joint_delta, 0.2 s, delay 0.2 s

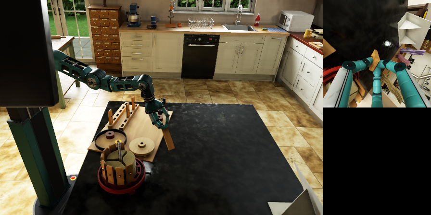R joints 3 63 39 7 -90 45, 776 -78 247, 60 -39 -70, 37 -64 67, 5, tips 0 -19 153, 6 3 149, -6 3 148. Torso joints 842. Base. Camera 977 -1010 952, -19 83 -53, 97 24 2

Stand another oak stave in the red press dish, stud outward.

R574513471570580880516t500532480i474485476m524486479 B500500500
